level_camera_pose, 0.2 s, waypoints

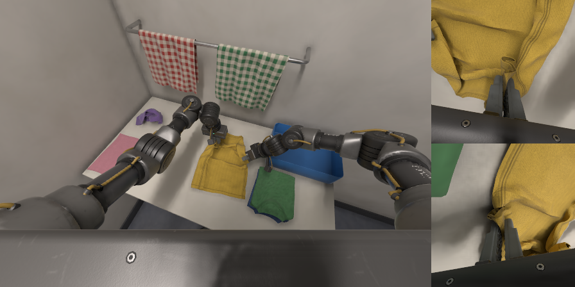R 153 722 396, -47 86 18, -82 -35 -46, 7. L 10 665 465, 15 99 6, -93 12 34, 4. Base. Head 0 56. Camera 759, 0 83 56, 100 0 0
R538680349453586518418465454007 L503666366515599506407512534004 B500500500 E500500

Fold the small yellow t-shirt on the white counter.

R538680349454587518417465456006 L496664369518598507412513546003
